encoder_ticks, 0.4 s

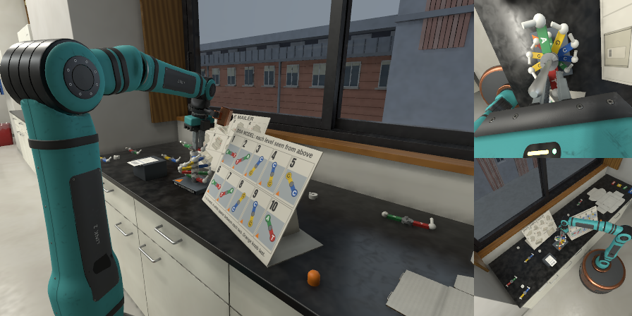R joints -33 -4 102 9 77 114, 520 342 979, -2 17 -99, 99 13 0, 15. Base. Camera 21 -566 1231, 58 76 -28, 80 -61 -1
1670,2002,3213,2151,2929,3343,15,0,0,2048

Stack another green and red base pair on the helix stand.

1670,2003,3228,2152,2912,3340,9,0,0,2048
